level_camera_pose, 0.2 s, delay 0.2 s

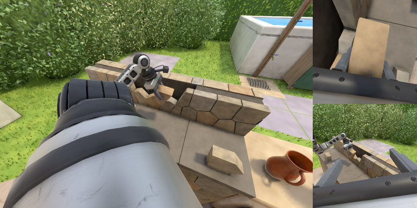R 360 54 -14, -37 7 93, 87 -33 37, 110. L 32 365 464, 47 88 1, -33 19 -92, 52. Base. Head 63 43. Camera 1359, 0 69 73, 100 0 0
R590513247463507593587467537110 L508591366547588501467519408052 B500500500 E500500

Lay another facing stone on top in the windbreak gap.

R590514246463507593587467537110 L525587376552584483462505408036
